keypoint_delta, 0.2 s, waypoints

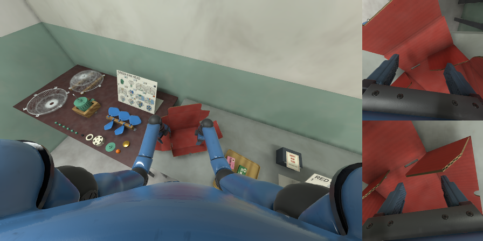R 131 859 383, -12 99 2, -13 0 -99, 73. L -122 830 391, 15 99 1, 53 -9 84, 94. Base. Camera 911, 0 84 54, 100 0 0

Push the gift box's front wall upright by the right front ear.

R491524514501500500501500500 L501509502498506497493497488 B500500500
